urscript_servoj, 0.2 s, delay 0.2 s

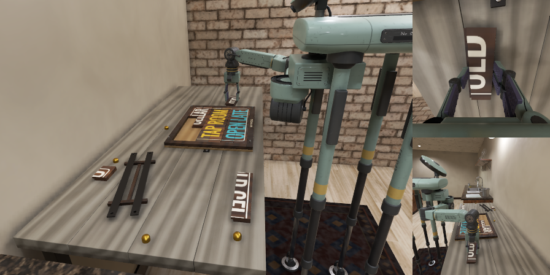R joints 105 101 -85 81 -80 97 -107, 483 -522 31, 0 0 -100, 99 -11 0, 48. Torso joints 587. Base. Camera 332 964 479, 19 -89 -42, -98 -19 -4
servoj([1.8312, 1.7666, -1.4821, 1.4060, -1.3877, 1.6914, -1.8683])
rq_move(153)
set_torso([0.587])
set_base([0.000, 0.000, 0.0000])

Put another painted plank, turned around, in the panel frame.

servoj([1.8497, 1.8419, -1.4304, 1.5067, -1.3026, 1.7226, -1.5093])
rq_move(174)
set_base([0.000, 0.000, 0.0001])
